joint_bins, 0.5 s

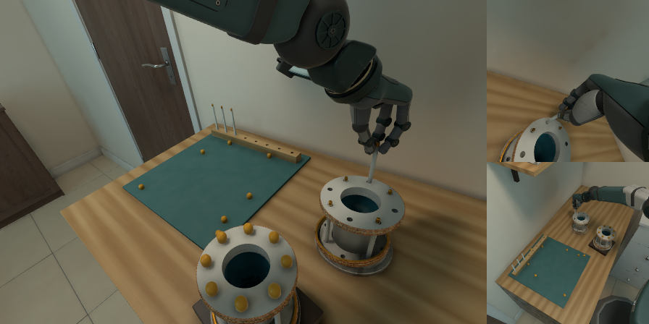R joints 17 43 75 18 2, 761 -203 196, 13 -2 -99, 94 -32 12, 0, tips 15 38 124, 21 52 126, 4 53 125. Torso joints 619. Base. Camera 403 -362 425, 44 70 -57, 79 -61 -13

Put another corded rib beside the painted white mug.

128 141 133 110 128 0 128 128 128 128 128 128 128 128 128 128 128 128 128
